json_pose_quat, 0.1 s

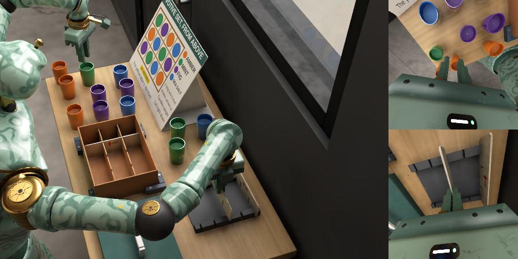R 653 -317 70, 0 -1 -100, 99 -16 0, 2. L 489 284 169, -1 0 -100, -75 -66 1, 20. Base. Camera 132 -1102 1258, 34 61 -71, 88 -47 2
{"right": {"position": [0.653, -0.317, 0.070], "rotation": [0.001, 0.760, 0.650, -0.003], "gripper": 0.002}, "left": {"position": [0.489, 0.284, 0.169], "rotation": [0.003, 0.912, -0.409, -0.003], "gripper": 0.020}, "base": [0.000, 0.000, 0.000]}

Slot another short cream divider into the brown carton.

{"right": {"position": [0.650, -0.313, 0.118], "rotation": [0.000, 0.766, 0.643, -0.004], "gripper": 0.000}, "left": {"position": [0.488, 0.285, 0.169]}}
